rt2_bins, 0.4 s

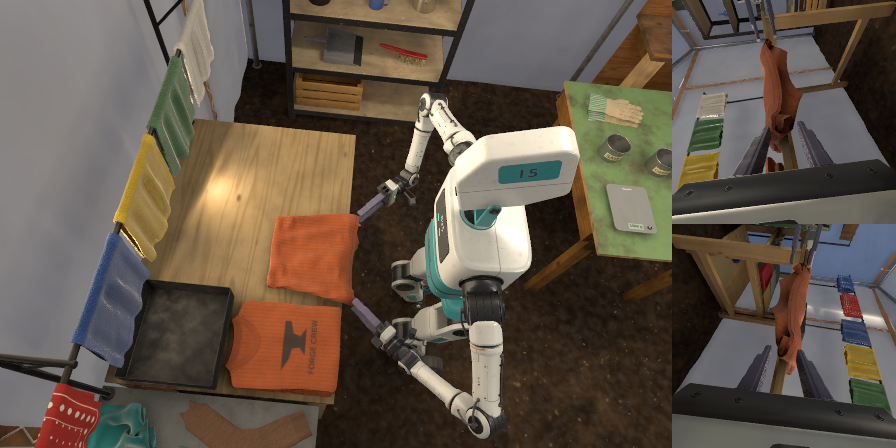R 341 -222 793, 72 69 -10, 7 7 100, 46. L 352 134 790, 69 -72 -9, -6 6 -100, 50. Base. Camera 487 595 2304, -3 -46 -89, -100 -5 6

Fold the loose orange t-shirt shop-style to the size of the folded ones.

0 133 134 128 130 127 128 164 133 123 128 128 128 128 156 128 128 128
